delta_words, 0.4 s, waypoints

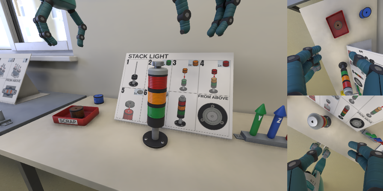R 118 -54 272, -1 100 1, 95 0 31, 59, tips 0 -39 145, 12 38 146, -12 38 146. L -238 -41 400, 0 100 1, 58 0 82, 63, tips 0 41 145, 12 -40 146, -12 -39 146. Base. Head 17 19. Camera 257, 0 32 95, 100 0 0

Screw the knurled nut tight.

R right 52 up 14 near 26 tipaway 0 open 1t500501500i500500500m500501500 L left 1 up 1 tipright 1 close 1t500500500i500500500m500500500 B499500500 E501498
